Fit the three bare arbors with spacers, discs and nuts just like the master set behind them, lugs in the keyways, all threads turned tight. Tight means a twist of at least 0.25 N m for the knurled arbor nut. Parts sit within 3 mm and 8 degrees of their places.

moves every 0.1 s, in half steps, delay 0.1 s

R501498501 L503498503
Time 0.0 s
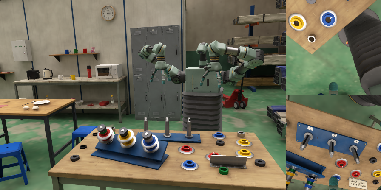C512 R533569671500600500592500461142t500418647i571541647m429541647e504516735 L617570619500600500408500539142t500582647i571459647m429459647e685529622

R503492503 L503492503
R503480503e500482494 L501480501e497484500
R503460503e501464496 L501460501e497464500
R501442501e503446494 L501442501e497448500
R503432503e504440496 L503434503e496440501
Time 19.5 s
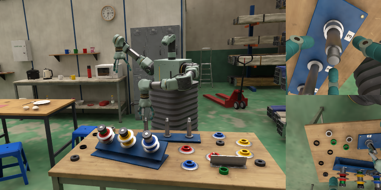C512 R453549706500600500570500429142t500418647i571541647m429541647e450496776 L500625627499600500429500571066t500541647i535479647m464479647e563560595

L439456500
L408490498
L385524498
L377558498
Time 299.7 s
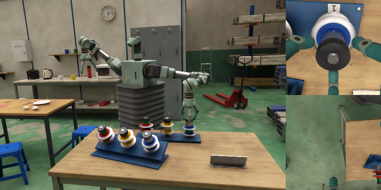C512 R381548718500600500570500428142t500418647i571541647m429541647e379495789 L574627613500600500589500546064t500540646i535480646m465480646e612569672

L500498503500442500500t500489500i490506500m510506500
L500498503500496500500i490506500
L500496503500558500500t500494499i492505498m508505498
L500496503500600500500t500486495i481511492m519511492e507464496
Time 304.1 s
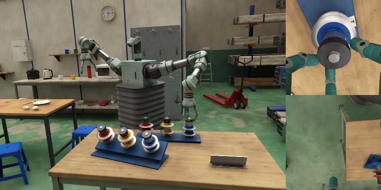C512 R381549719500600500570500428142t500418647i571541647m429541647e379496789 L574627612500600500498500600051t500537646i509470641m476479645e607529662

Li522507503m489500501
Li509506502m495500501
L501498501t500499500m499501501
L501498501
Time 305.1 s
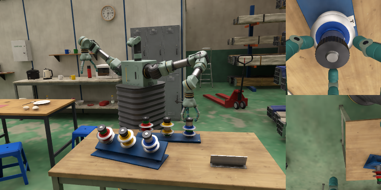C512 R382548718500600500570500428142t500418647i571541647m429541647e379495789 L574627613500600500498500600066t500541647i535479647m464479646e607529662

L493412513500488500500
L485388524500480500500e501452551
L475378540500476500500e500452558
L468382553500474500500
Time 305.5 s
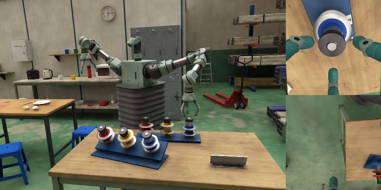C512 R382548718500600500570500428142t500418647i571541647m429541647e379495789 L574616614500600500492500600066t500541647i535479647m464479647e607524667

L468402553500476500500
L474424544500480500500
L484454529
hold
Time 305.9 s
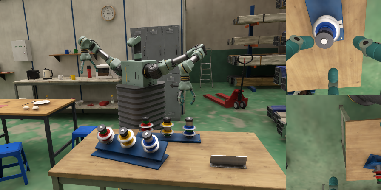C512 R381548719500600500570500428142t500418647i571541647m429541647e379495789 L569599622501600500478501598066t500541647i535479647m464479647e606517676

hold
L501496501
hold
hold
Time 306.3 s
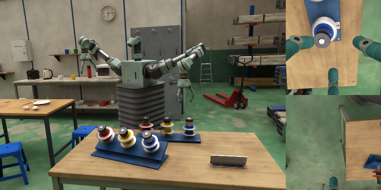C512 R381549718500600500570500428142t500418647i571541647m429541647e379495788 L568596623500600500476500597066t500541647i535479647m464479647e606515678

hold
hold
L497496503
hold
hold
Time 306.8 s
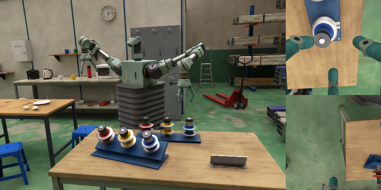C512 R381549718500600500570500428142t500418647i571541647m429541647e379495788 L568596623500600500476500597066t500541647i535479647m464479647e606515678

L500498503
hold
hold
hold
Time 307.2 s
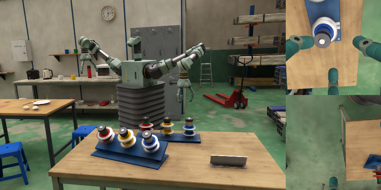C512 R381549718500600500570500428142t500418647i571541647m429541647e379495789 L567596623500600500476500597066t500541647i535479647m464479647e606515678

hold
hold
hold
hold
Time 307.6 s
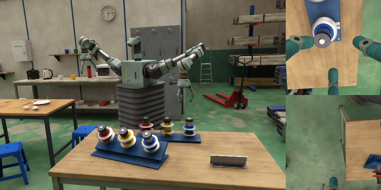C512 R381548718500600500570500428142t500418647i571541647m429541647e379495789 L567596623500600500476500597066t500541647i535479647m464479647e606515678

done
